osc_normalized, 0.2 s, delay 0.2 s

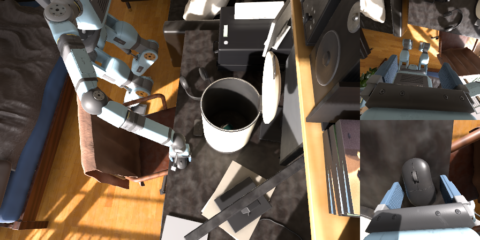R 566 -742 24, -1 -21 -98, -100 -7 2, 83. L 511 0 649, 0 0 -100, 0 -100 0, 94. Camera 754 -1020 1237, -16 37 -92, 99 11 -13

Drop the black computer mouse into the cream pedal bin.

[0.000, -0.001, -0.004, 0.003, 0.003, 0.002, -0.19, 0.000, 0.000, 0.000, 0.000, 0.000, 0.000, -1.00]
